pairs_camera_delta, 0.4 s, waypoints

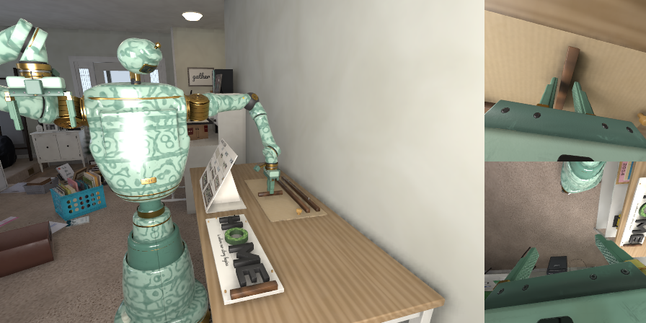R -531 -102 665, 0 96 28, 91 -12 39, 110. L 148 150 1288, 0 96 29, -21 -29 93, 30. Base. Camera 548, -1 -96 -29

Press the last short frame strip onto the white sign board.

R: position x=+0 y=+0 z=+0 | L: position x=+0 y=+10 z=+3 rotation rx=+0.0 ry=+0.0 rz=-0.1
